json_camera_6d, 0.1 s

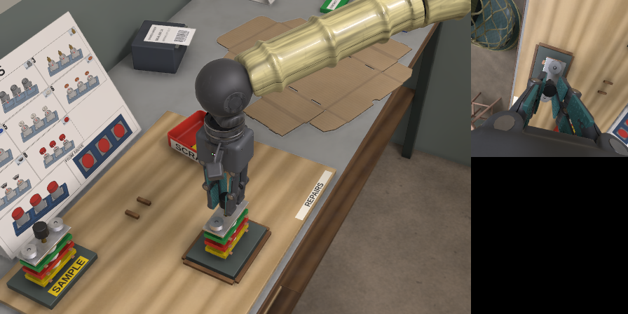R -16 67 1151, 0 74 68, -88 -32 36, 21. Camera 1774, -1 -74 -68
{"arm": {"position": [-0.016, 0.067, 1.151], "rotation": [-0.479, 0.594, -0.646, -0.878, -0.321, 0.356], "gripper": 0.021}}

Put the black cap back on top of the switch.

{"arm": {"position": [-0.016, 0.070, 1.153], "rotation": [-0.479, 0.594, -0.647, -0.878, -0.320, 0.356], "gripper": 0.011}}
